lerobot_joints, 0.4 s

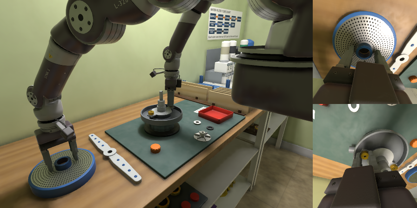R joints -15 58 19 73 4 29 153, 510 -58 981, 1 4 -100, -63 78 2, 23. L joints 27 84 12 41 0 44 -27, 530 425 909, -1 0 -100, -1 -100 0, 64. Torso joints 917. Base. Camera -6 497 1266, 69 -62 -36, -68 -74 -3
{"right_j1.pos": -15.3, "right_j2.pos": 58.3, "right_j3.pos": 19.3, "right_j4.pos": 72.7, "right_j5.pos": 4.0, "right_j6.pos": 28.7, "right_j7.pos": 152.9, "right_grip.pos": 25, "left_j1.pos": 26.6, "left_j2.pos": 84.1, "left_j3.pos": 11.5, "left_j4.pos": 40.7, "left_j5.pos": -0.3, "left_j6.pos": 43.7, "left_j7.pos": -26.8, "left_grip.pos": 68, "t1.pos": 917.1, "forward.pos": 0.0, "left.pos": 0.0, "turn_left.pos": 0.0}

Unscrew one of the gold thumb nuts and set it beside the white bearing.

{"right_j1.pos": -15.3, "right_j2.pos": 58.4, "right_j3.pos": 19.4, "right_j4.pos": 72.0, "right_j5.pos": 3.8, "right_j6.pos": 29.6, "right_j7.pos": 131.8, "right_grip.pos": 16, "left_j1.pos": 26.6, "left_j2.pos": 84.1, "left_j3.pos": 11.5, "left_j4.pos": 40.7, "left_j5.pos": -0.3, "left_j6.pos": 43.7, "left_j7.pos": -26.8, "left_grip.pos": 68, "t1.pos": 917.1, "forward.pos": 0.1, "left.pos": 0.1, "turn_left.pos": 0.0}
